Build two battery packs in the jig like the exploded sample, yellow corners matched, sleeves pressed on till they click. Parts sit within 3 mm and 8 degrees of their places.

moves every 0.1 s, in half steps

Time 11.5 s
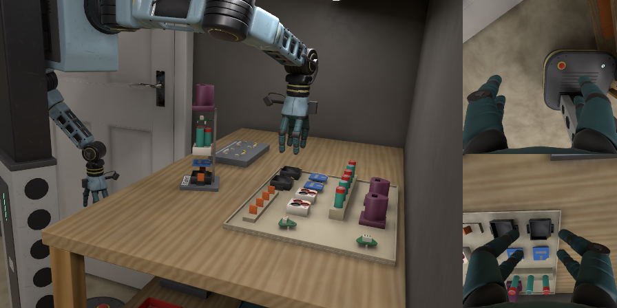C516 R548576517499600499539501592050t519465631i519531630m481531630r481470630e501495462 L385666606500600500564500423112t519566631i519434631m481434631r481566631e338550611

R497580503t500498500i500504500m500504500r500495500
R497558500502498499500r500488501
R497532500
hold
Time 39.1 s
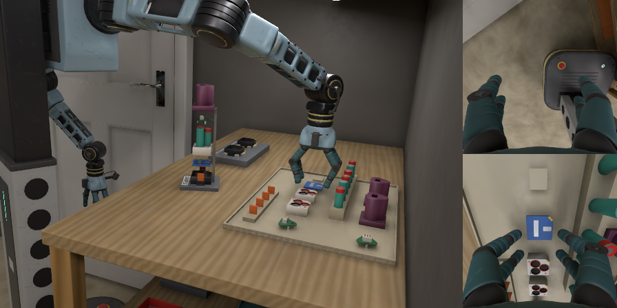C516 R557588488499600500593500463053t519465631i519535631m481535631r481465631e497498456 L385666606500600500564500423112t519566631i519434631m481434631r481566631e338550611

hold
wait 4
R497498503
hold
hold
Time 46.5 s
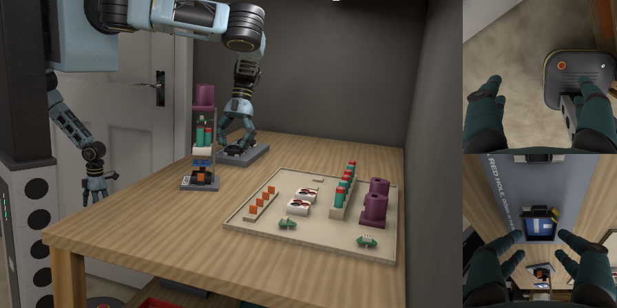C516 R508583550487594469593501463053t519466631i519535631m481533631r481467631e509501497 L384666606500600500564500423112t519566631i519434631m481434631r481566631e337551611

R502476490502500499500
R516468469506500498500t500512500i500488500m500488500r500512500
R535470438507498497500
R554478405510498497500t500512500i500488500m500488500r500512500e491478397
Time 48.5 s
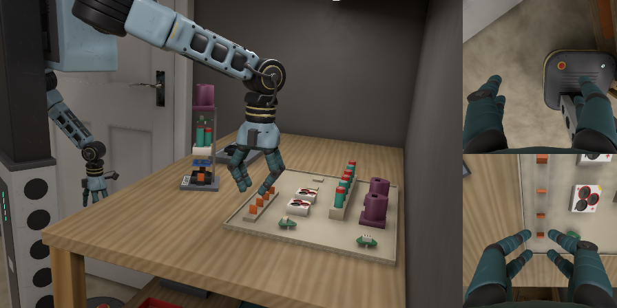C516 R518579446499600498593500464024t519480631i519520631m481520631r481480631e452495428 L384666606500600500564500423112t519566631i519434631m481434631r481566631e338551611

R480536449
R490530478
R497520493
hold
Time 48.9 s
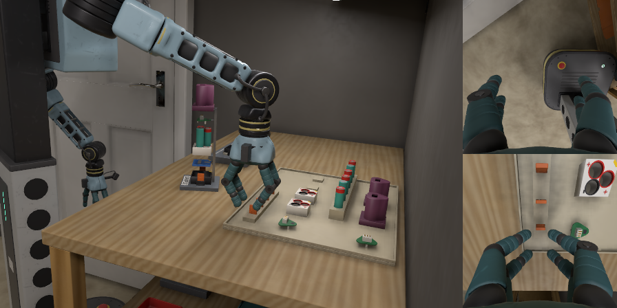C516 R516584442500600500593500464024t519480631i519520631m481520631r481480631e449495427 L384666606500600500564500423112t519566631i519434631m481434631r481566631e338551611

hold
hold
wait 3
R498498504
hold
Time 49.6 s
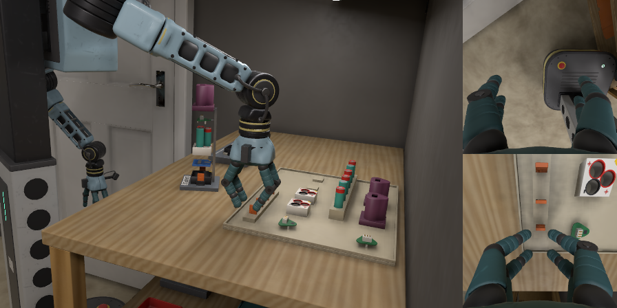C516 R516584442500600500593500464024t519480631i519520631m481520631r481480631e449495427 L384666606500600500564500423112t519566631i519434631m481434631r481566631e338551611

R498498504
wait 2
R501504502
R501512502500502500500
R503518500500504500500
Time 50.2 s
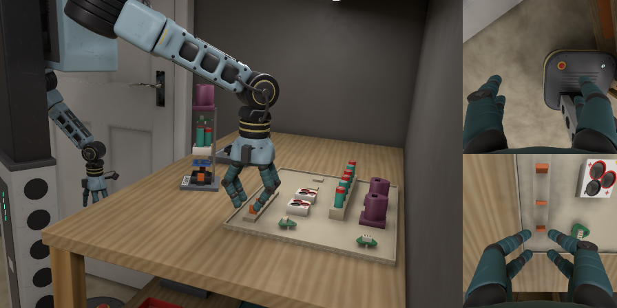C516 R516585442500600500593500464024t519480631i519520631m481520631r481480631e450495428 L384666606500600500564500423112t519566631i519434631m481434631r481566631e338551611

R501520502
R501516502
R498510501t500506500i500496500m500496500r500504500
R498506501
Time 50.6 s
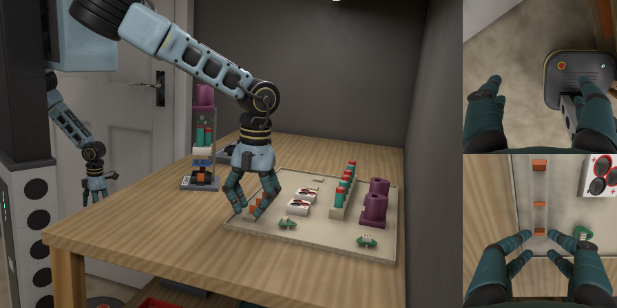C516 R517588442500600500593500463022t519481631i519519631m481519631r481481631e451496428 L384666606500600500564500423112t519566631i519434631m481434631r481566631e338551611

R498504501t500506500i500496500m500496500r500504500
Rt500504500i500496500m500496500r500504500
R498496501i500496500m500496500r500504500
R498480501t500503499i500496499m500497499r500503499
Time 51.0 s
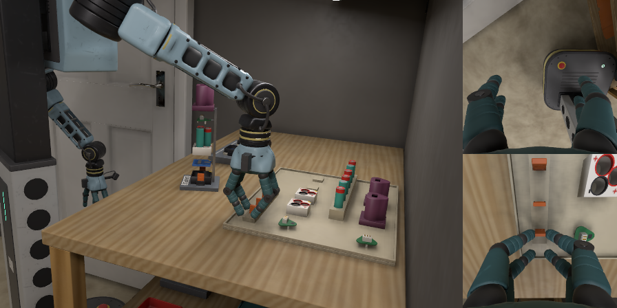C516 R517589442500600500593500463014t519486632i519516631m481515631r481485631e452496428 L384666606500600500564500423112t519566631i519434631m481434631r481566631e338551611

R501460504t500506497i500492497m500493497r500507497
R510436522501500502500t500509496i500488495m500490496r500510496e494496499
R520424548501500504500i500488495m500491496r500509496
R536430586502500506500t500509497i500487495m500493498r500507498
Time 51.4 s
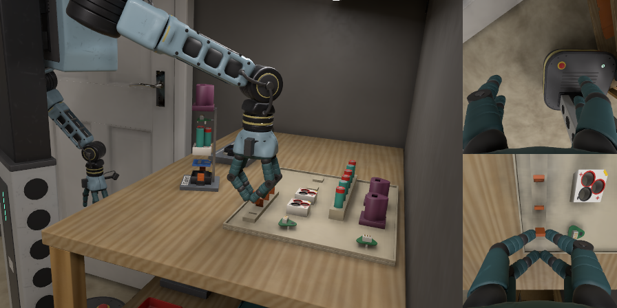C516 R518580445499600500593501462011t519488631i519515631m481507628r481493628e450495428 L384666606500600500564500423112t519566631i519434631m481434631r481566631e338550611

R550446619502500506500
R554468644502500506500m500496498e601508529
R551484656502500506500
R541492662
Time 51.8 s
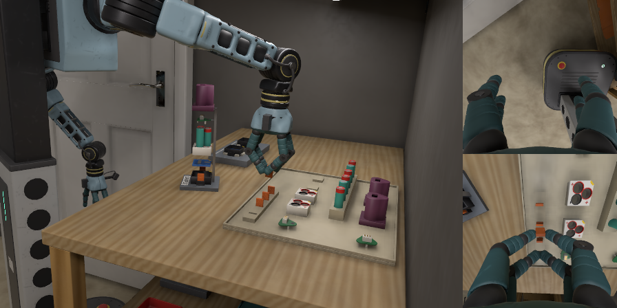C516 R527573466496600501593504463011t519488631i519515631m481506628r481494628e465495431 L384666606500600500564500423112t519566631i519434631m481434631r481566631e338550611

R528496665503500503500
R506498667504500505500
R488498667504500505500
R467498663504500505500
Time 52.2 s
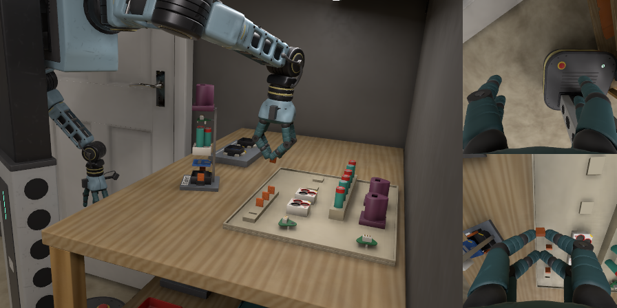C516 R531573494493600502592507463011t519488631i519515631m481507628r481494628e483495441 L384666606500600500564500423112t519566631i519434631m481434631r481566631e338550611

R447498661504500505500
R428498653504500505500
R415498646504498505500
R409500635504498505500e557496574
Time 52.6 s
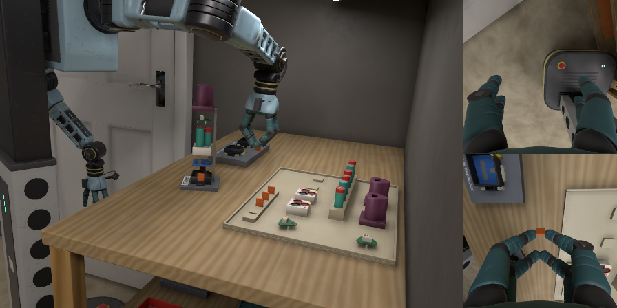C516 R521573520491600503592510463011t519488631i519515631m481507628r481494628e495495453 L384666606500600500564500423112t519566631i519434631m481434631r481566631e338550611

R407504624505500506500
R418516602
R433528577504500505500
R457538545
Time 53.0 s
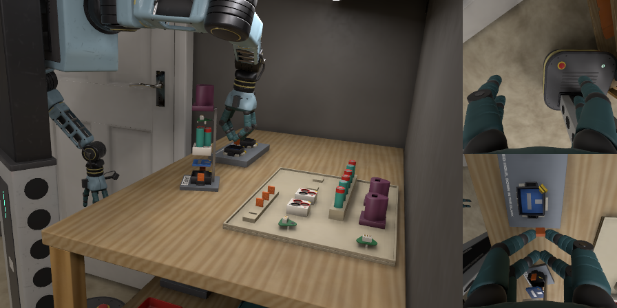C516 R508575539488599504592513463011t519488631i519515631m481507628r481494628e503495465 L384666607500600500564500423112t519566631i519434631m481434631r481566631e338550611

R478538520503500503500
R492528506
hold
hold
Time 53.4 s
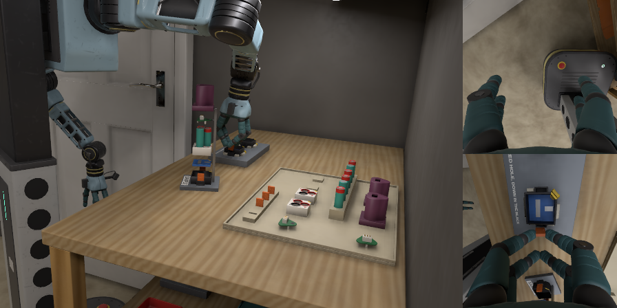C516 R506580542487599505592514463011t519488631i519515631m481507628r481494628e504497469 L384666606500600500564500423112t519566631i519434631m481434631r481566631e338550611

hold
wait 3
R497498497
hold
R497498497
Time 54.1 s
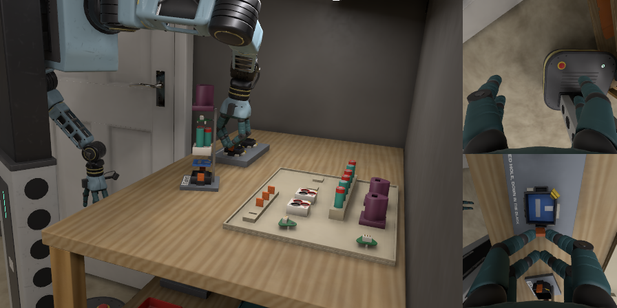C516 R505580542487599505592514463011t519488631i519515631m481507628r481494628e504497468 L384666606500600500564500423112t519566631i519434631m481434631r481566631e338550611

hold
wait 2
R500500503500502497500
R499502508t500508497i500486494r500504498
R500502510
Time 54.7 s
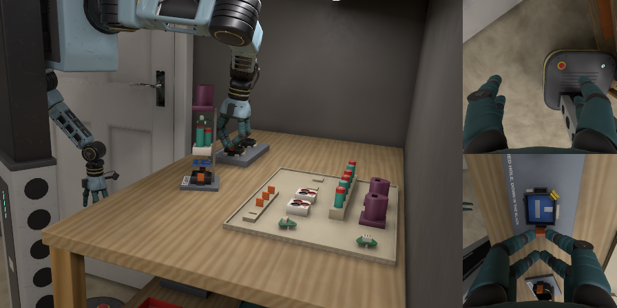C516 R506581542488599506592513463011t519488631i519515631m481507628r481494628e504497469 L384666606500600500564500423112t519566631i519434631m481434631r481566631e338550611

R501502507
R501504504
R498506501
R500506500
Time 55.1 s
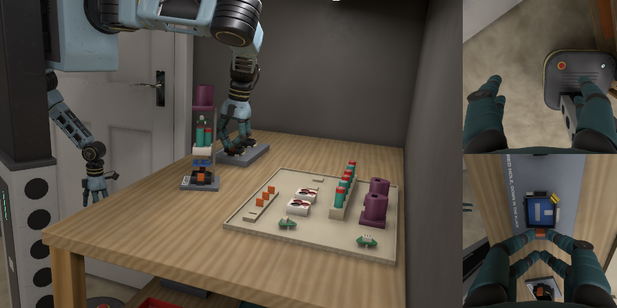C516 R506582543488599506592513463011t519488631i519515631m481507628r481494628e505497470 L384666606500600500564500423112t519566631i519434631m481434631r481566631e338550611

R502504499
R499504498498500491500
R494502499493500482500
R490502500492500478500
